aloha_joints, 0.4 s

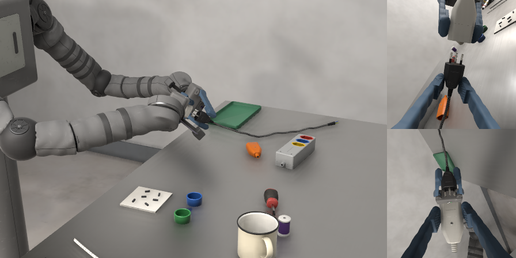R joints 62 16 -63 67 -76 68 -155, 597 126 149, -12 95 -31, -39 -33 -86, 39. L joints 18 37 -15 92 -86 48 -135, 643 203 98, 62 -77 -12, -48 -26 -84, 26. Camera 1081 -1262 689, -29 88 -38, 95 31 -1
[0.316, 0.639, -0.262, 1.609, -1.507, 0.841, -2.362, 0.21, 1.083, 0.283, -1.092, 1.177, -1.319, 1.189, -2.706, 0.31]

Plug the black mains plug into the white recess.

[0.276, 0.575, -0.209, 1.595, -1.440, 0.824, -2.452, 0.00, 1.084, 0.266, -1.089, 1.156, -1.312, 1.190, -2.705, 0.24]
